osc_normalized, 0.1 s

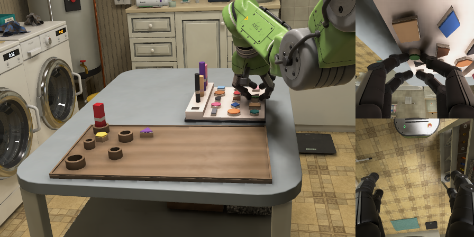R 388 -28 127, 0 0 -100, 0 100 0, 126, tips 18 -74 147, 18 74 147, -18 74 147, -18 -74 147. L 565 424 39, 53 -3 -85, 5 100 0, 17, tips 19 16 147, 18 -17 147, -18 -10 145, -18 10 145. Base. Camera -523 235 401, 87 33 -37, 34 -94 -5

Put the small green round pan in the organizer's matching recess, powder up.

[0.000, 0.000, 0.000, 0.000, 0.000, 0.000, -1.00, 0.000, 0.000, 0.000, 0.000, 0.000, 0.000, 0.000, 0.000, 0.000, 0.000, 0.000, 0.000, 0.000, 0.000, 0.000, 0.000, 0.000, 0.000, 0.74, 0.000, 0.010, 0.003, 0.000, -0.013, 0.003, 0.000, 0.000, 0.000, 0.000, 0.000, 0.000, 0.000, 0.000, 0.000]
